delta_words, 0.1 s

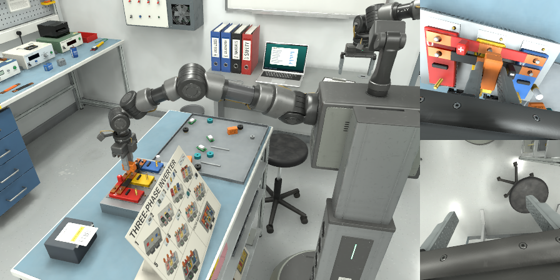R 624 581 1395, 0 100 0, -98 0 21, 110. L -345 802 1046, 1 100 0, 30 0 96, 23. Base. Camera 928, -2 55 83, 100 3 0

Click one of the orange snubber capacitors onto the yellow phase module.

R right 1 L left 7 down 8 near 2 tipaway 0 close 23 B500500500
